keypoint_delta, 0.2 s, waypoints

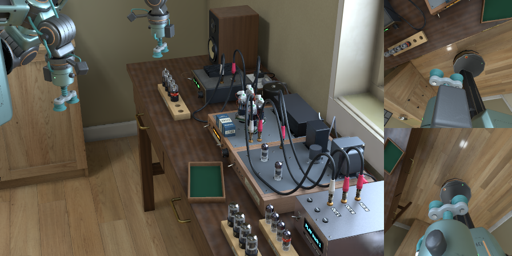R -321 637 1297, 0 100 0, -50 0 -87, 40. L -112 689 1769, 2 100 0, -37 1 -93, 40. Camera 1010, -1 48 88, 100 2 0

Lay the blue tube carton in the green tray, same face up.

R500500500 L540531490514500497498501502
